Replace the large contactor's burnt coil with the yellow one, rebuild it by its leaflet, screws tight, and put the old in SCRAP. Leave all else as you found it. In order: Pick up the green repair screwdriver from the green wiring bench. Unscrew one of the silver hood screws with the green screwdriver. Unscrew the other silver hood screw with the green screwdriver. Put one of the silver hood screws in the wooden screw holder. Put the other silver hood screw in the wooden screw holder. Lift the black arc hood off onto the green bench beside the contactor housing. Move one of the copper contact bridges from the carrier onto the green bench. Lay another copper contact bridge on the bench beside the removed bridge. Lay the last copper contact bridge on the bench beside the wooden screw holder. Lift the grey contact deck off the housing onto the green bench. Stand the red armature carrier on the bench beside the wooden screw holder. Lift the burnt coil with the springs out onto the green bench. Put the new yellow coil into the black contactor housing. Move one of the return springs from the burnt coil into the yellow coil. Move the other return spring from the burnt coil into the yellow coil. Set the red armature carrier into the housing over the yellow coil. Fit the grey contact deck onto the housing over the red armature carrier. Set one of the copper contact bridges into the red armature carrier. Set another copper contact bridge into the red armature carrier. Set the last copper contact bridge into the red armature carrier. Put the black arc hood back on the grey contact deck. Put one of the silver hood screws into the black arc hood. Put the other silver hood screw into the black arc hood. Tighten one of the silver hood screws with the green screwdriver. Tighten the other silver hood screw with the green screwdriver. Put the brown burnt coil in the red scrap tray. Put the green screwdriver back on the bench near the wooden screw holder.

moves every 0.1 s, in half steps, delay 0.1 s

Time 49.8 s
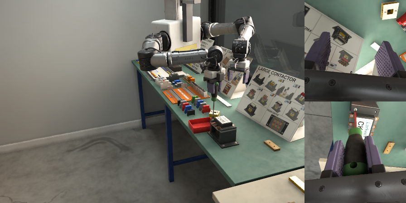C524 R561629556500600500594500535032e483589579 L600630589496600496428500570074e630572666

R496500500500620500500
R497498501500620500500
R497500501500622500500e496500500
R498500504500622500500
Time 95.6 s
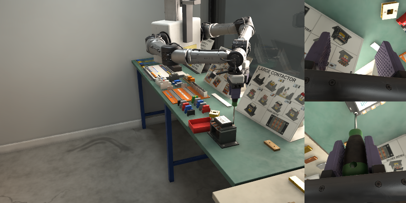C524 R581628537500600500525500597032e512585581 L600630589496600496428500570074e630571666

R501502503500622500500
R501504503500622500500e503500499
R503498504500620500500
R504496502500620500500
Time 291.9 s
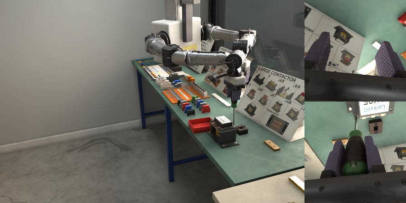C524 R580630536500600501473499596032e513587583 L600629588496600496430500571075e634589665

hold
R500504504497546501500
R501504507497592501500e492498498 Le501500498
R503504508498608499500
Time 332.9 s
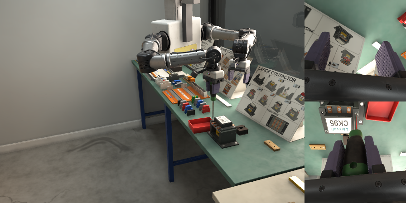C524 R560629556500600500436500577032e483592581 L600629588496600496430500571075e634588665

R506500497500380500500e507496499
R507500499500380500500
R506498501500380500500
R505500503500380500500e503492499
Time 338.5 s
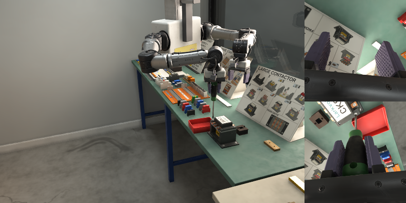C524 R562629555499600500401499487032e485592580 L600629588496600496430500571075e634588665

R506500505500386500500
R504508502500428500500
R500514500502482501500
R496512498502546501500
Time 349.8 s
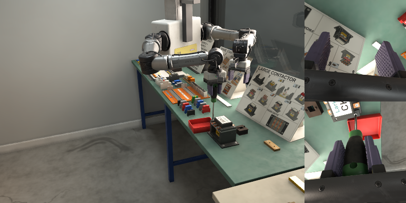C524 R561631555499600500400499510032e484594580 L600629588496600496430500571075e634588665

R497504501500528500500
hold
hold
R497506501500528500500
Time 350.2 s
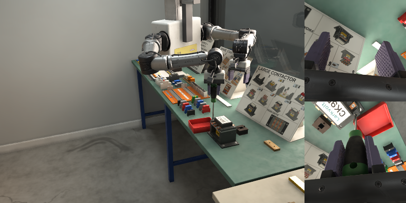C524 R561631555499600500402499521032e484594580 L601629588496600496430500571075e634588665

R497506501498556499500
R496506503498568499500
R496506503500570500500e496498500
R497506501500570500500
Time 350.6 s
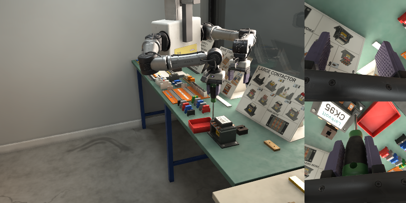C524 R560631556499600500421499562032e483594581 L600629588496600496430500571075e634588665

R496506503500570500500
R496506503498570499500
R496506503498566499500
R499506502498552499500
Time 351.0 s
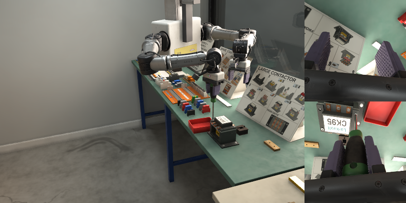C524 R560631556500600500454500589032e483594581 L600629588496600496430500571075e634588665

R499506502500536500500
R500500500500498500500
hold
hold
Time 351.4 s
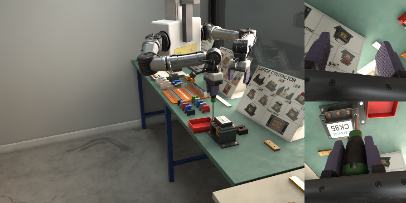C524 R560631556500600500466500594032e483595581 L601629588496600496430500571075e634589665

hold
hold
R500502500500510500500
R500506500500518500500
R500506500500522500500
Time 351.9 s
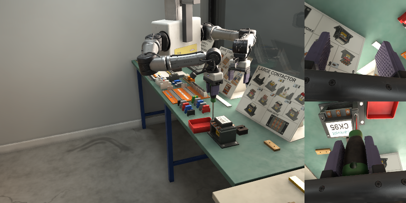C524 R560631556500600501472499596032e483595581 L600629588496600496430500571075e634588665

R499506502498522499500
R499506502498516499500
hold
hold
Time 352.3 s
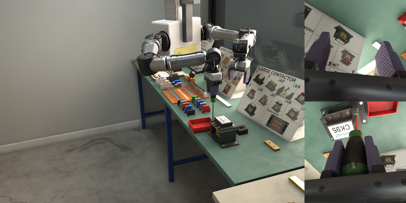C524 R560631557500600500481500598032e482595581 L600629588496600496430500571075e634588665

R501506498500494500500
R501504498500486500500
R500490500498488499500
R499474502498494499500
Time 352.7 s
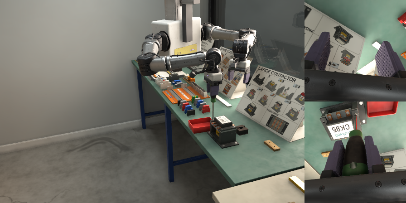C524 R560631556500600500474500597032e483595581 L601629588496600496430500571075e634589665

R497464505500490500500
R496466512500480500500
R493474521500462500500
R491480531500446500500e484484501
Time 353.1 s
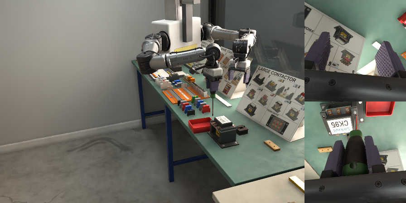C524 R559624558500600500464500593032e482592581 L601629588496600496430500571075e634588665

R486482540500430500500
R483484550500416500500
R482488556500404500500
R480490560500396500500
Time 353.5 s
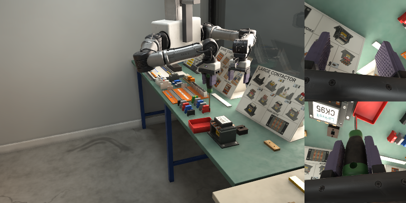C524 R556621568500600499419500559032e477591581 L600629588496600496430500571075e634588665

R479490561502394501500
R479492561502394501500e480496503
R479492561500394500500e480492503
R482494561500394500500
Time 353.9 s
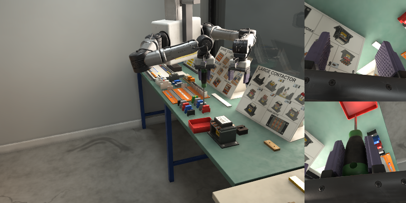C524 R552619581500600500401500484032e472590582 L601629588496600496430500571075e634588665

R482496556500402500500
R483494550500414500500
R486496540500428500500
R490498533502442501500
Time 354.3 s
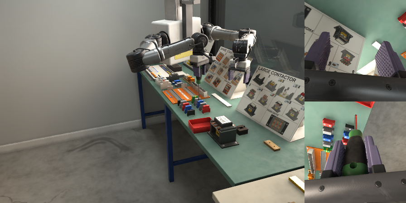C524 R549618593501600499434500425032e469591583 L600629588496600496430500571075e634589665

R493498523502460501500
R496500516500474500500
R498500508500486500500
hold
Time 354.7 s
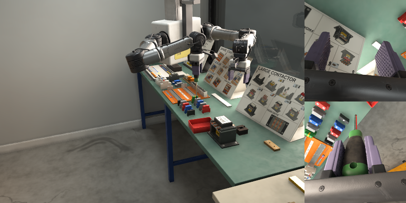C524 R547618598500600500457500410032e469591583 L600629588496600496430500571075e634589665

hold
hold
B500499495
B499497487
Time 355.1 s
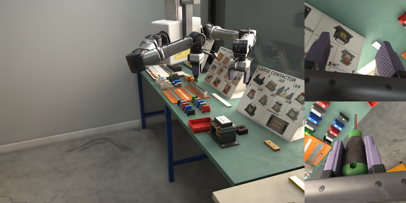C524 R547618598500600500458500409032e469591583 L600629588496600497430500571075e634589664

B498496477
B497494467
B497491458
B497489450
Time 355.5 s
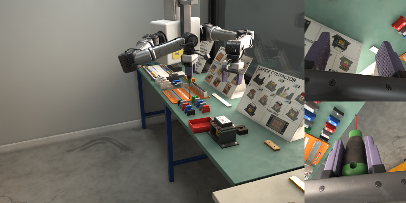C524 R533618596500600500449500414032e454591589 L585629581496600497437500578075e625589654

R497498496 B496488442
B496486436
B497485430
B498483425
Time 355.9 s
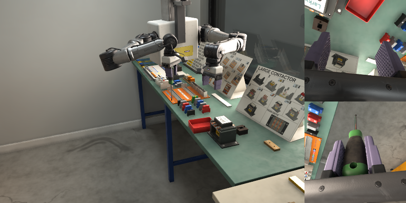C524 R504618596500600500434500425032e425591603 L553629572496600498453500588075e606589636

B499482422
B499481420
B500481419
B502481418
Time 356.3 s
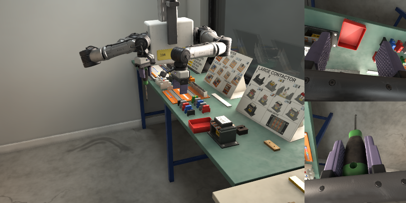C524 R464618603500600500416500445032e393591628 L504629567495600499478500598075e577589616

B503481419
B503482422
B504484426
B506485430
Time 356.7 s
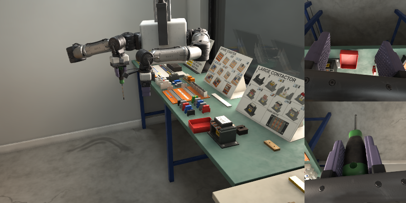C524 R432618615500600500406500466032e369591657 L463629571495600500501500600075e545589602

B506486436
B505488443
B505491450
B504493458
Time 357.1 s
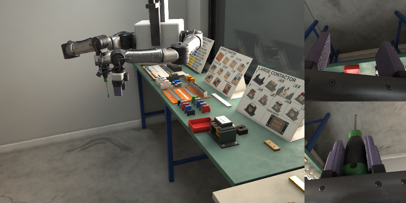C524 R412618627500600500402500482032e356591680 L435629579495600501518500598075e520589596

B503494467
B503496477
B502497486
hold
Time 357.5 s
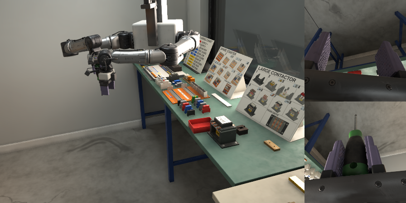C524 R406617632500600500401500488032e352591691 L426629582495600501524500597075e509589594

hold
hold
hold
hold
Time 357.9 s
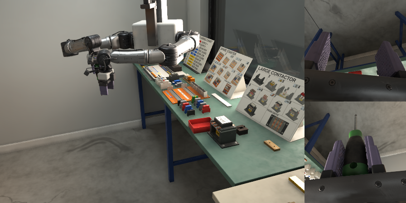C524 R406618632500600500401500488032e352591691 L426629582495600501524500597075e509589594

L523504499500498500500
L550508494500496500493
L577512490500494500500
L593516490501492498500
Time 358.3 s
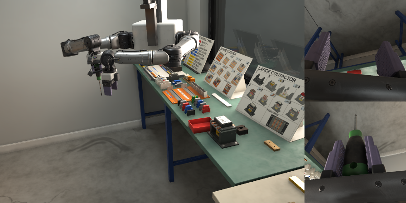C524 R406618632500600500401500488032e352591691 L435631581495600501521500598075e519590590

L602518490501492498500e601510474
L605520489501492498500e605510480
L608520488501492498500e608508486
L608520488501490498500
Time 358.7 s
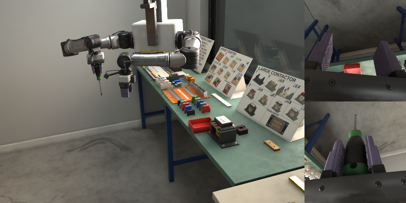C524 R406618632500600500401500488032e352591691 L458635578496600501515500599068e541593585

L607518490501490498500
L605518489501492498500
L605520489501492498500
L605520489501492498500
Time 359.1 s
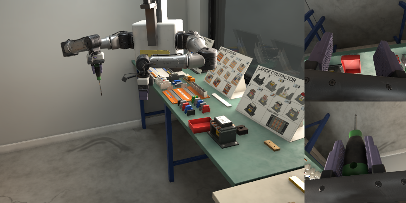C524 R406618632500600500401500488032e352591691 L483639575496600500507500600068e563595585

L607520490501492498500e601502523
L607520490500492500500
L605520489499490497500
L605522489499490497500
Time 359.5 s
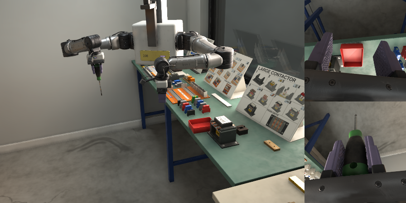C524 R406617632500600500401500488032e352591691 L506644572497600500501500600068e585596591

L605522489501492498500
L605522489500492500500
L605522489500492500500e578494549
L605522489501492498500
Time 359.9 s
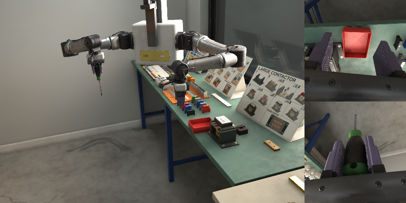C524 R406618632500600500401500488032e352591691 L526648570497600500495500600068e603597601

L605522489501490498500
L605524489501490498500
L605524489501492498500
L605524489498492499500
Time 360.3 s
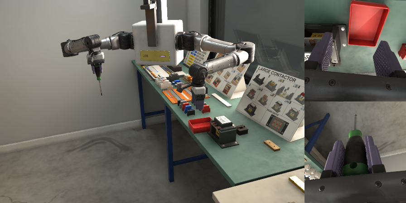C524 R406618632500600500401500488032e352591691 L549653567498600500489499599068e617597612

L605526489498492499500
L604526491501492498500
L604528491501490498500e533488544
L603528488500490500500
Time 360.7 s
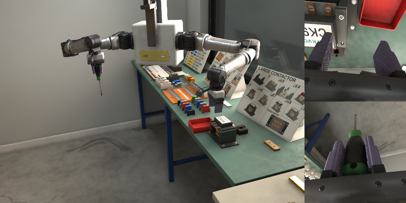C524 R406617632500600500401500488032e352591691 L574660564499600500481500598068e626595623

L603532488498492499500
L601536492499492497500
L595538491501492498500
L584538490501494498500
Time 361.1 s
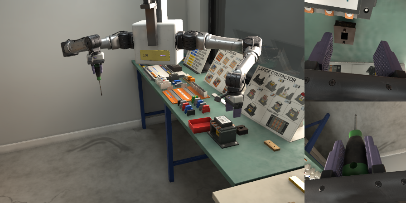C524 R406618632500600500401500488032e352591691 L593666562499600500476500597068e631594630

L560536493500494500500
L535532498
L516520499
hold
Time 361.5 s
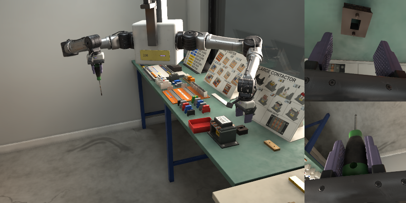C524 R406618632500600500401500488032e352591691 L602673561499600500474500597068e631595630

hold
hold
L490520497
L482542495499500497500
L482552495
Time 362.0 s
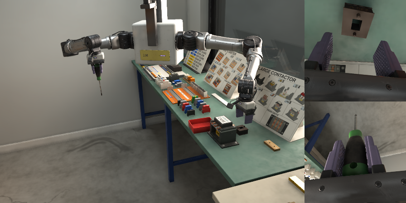C524 R406618632500600500401500488032e352591691 L601677560500600500474500597068e630597628

L488552496
L496548498500498500500
L498540499
L500522500
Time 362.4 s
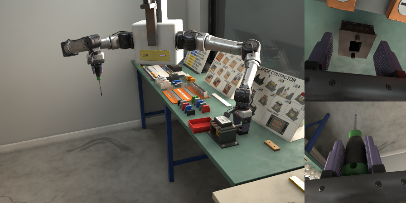C524 R406618632500600500401500488032e352591691 L599687560500600500473500596068e627601625

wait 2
L502500501500500500460
L500500500500500500460
L500500500500500500460
hold
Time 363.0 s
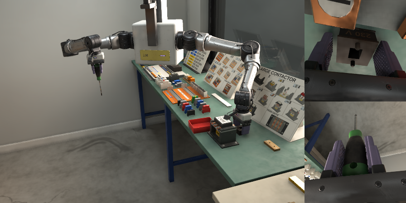C524 R406618632500600500401500488032e352591691 L599688560500600500473500596068e627601625

hold
L500500500500500500460
L500500500500500500460
L500500500500500500490
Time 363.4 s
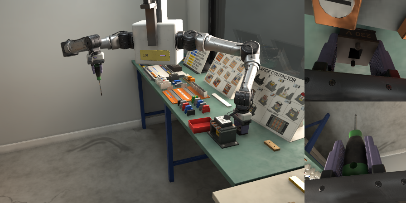C524 R406618632500600500401500488032e352591691 L599688560500600500473500596051e627601625

L500500500500500500490
L500500500500500500490
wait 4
L497478501
L495450502500498500500
L487424504500492500500
L476408508500484500500
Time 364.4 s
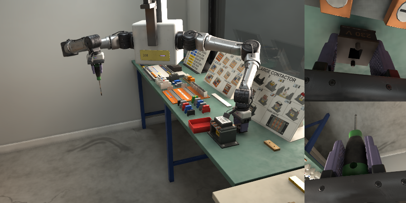C524 R406618632500600500401500488032e352591691 L598679560500600500471500596051e629598627

L456410515500474500500
L438420524500464500500
L421438531500454500500
L410458535501446503500
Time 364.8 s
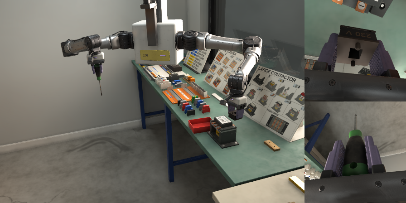C524 R406618632500600500401500488032e352591691 L588663564501600499451501587051e631594630

L402480537501442503500e488498476
L401498539500442500500
L402516537500444500500
L409534536502446501500
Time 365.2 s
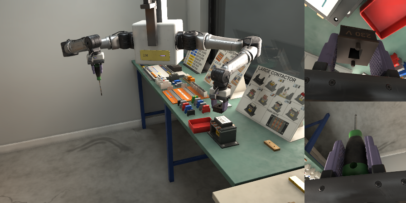C524 R406618632500600500401500488032e352591691 L567660573501600499420501560051e627595624

L424546528501454503500
L443554522499466502500
L468550515500480500500
L486540506500490500500
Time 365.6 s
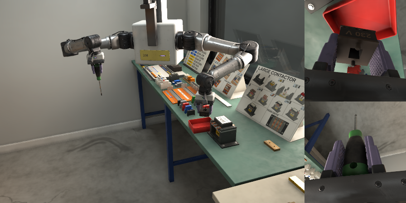C524 R406618632500600500401500488032e352591691 L553671579500600500406500533051e621601617

L496522500
L500506500
hold
hold
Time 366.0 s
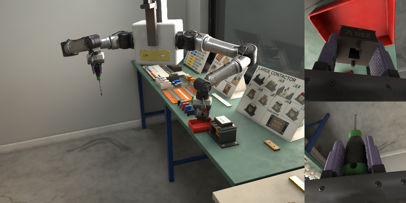C524 R406618632500600500401500488032e352591691 L552675580500600500405500531051e620602616

L497512489
L495526479
L495536484
L499540493500500500500
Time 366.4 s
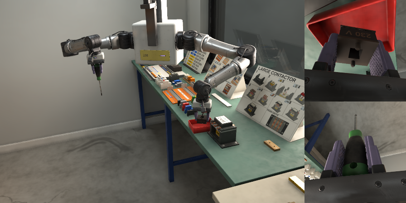C524 R406617632500600500401500488032e352591691 L551681577500600500405500531051e617605614

L500540500
L500534500e490510493
L500518500e494502495
L500504500
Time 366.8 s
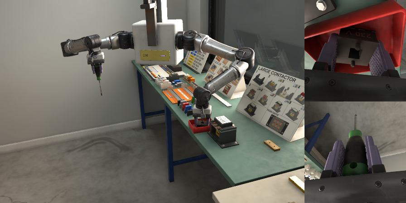C524 R406617632500600500401500488032e352591691 L551687577500600500405500531051e616607613

hold
hold
L500500500500500500510
hold
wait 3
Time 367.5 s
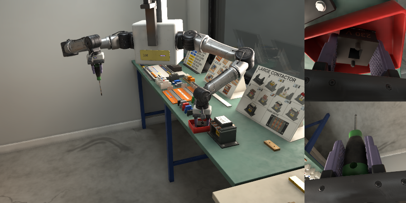C524 R406618632500600500401500488032e352591691 L551687577500600500405500531059e616607613

hold
R500500500500502500500 L500496500
R501498494504512500500 L500476500
R502494488509524500500 L498450499
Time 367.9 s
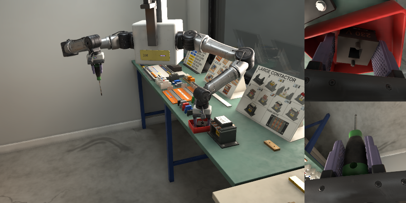C524 R406618632500600501400500492032e352591690 L551685577500600500405500531061e616606613

R506492480512538499500e510474476 L490426497497504501500e506488505
R507490477516552499500e513468471 L479412498497512501490e506474501
R507486470522568498500e516460465 L457410500495522502500e492466485
R510484463524578492500e517466466 L437410495492530503500e478472473
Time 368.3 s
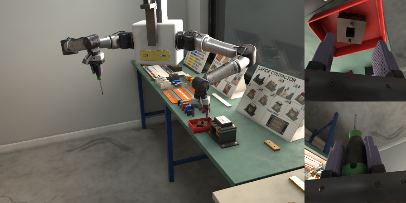C524 R407615626506599515407500537032e355585684 L544665577499600496409501541052e617600613

R511482456523586487500e517480468 L424416494491536504500e470484466
R514482455523590482500e512496477 L416422497492540507500
R516480452520592479500e508500484 L411428499491542509500
R517480450516592477500e503504495 L407432497491542509500
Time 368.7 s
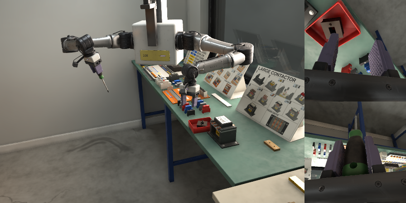C524 R410612617528594519443501582032e358582679 L528650577493599492423500564051e609597605

R516480447511592474500e497512505 L405436496491544509500
R514482447506592471500e491520513 L403438500490546511500
R513480444500592469500e488516523 L402438499492546512500
R512480443496592469500e486508527 L400440498494546512500
